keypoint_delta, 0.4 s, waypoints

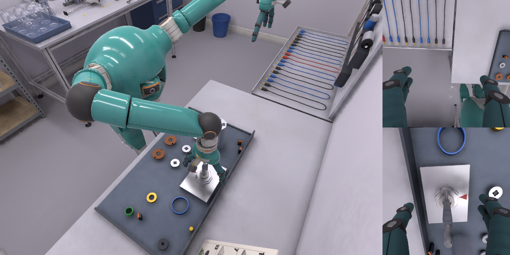R 31 658 371, -2 100 0, -84 -1 54, 126, tips 0 -73 146, 12 70 147, -12 70 147. L 287 427 905, 0 100 0, -55 0 -83, 126, tips 0 75 145, 12 -74 147, -12 -74 147. Base. Camera 728, -2 76 65, 100 2 0

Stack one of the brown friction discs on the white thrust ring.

R500494500488500508512500492t500510499i500492499m500493499 L500500500 B500500500
